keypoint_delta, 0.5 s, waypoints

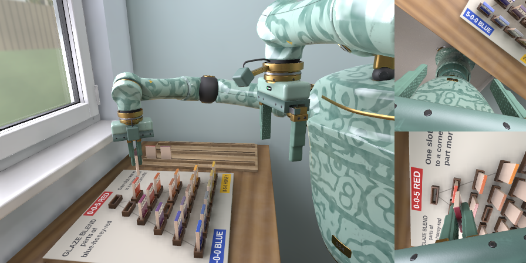R -191 323 749, 1 100 0, 97 -1 26, 7. L 149 191 503, 0 100 0, -20 0 98, 110. Base. Camera 466, -1 31 95, 100 4 0

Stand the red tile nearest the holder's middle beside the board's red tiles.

R475550439506499508494500490 L500500500 B500500500
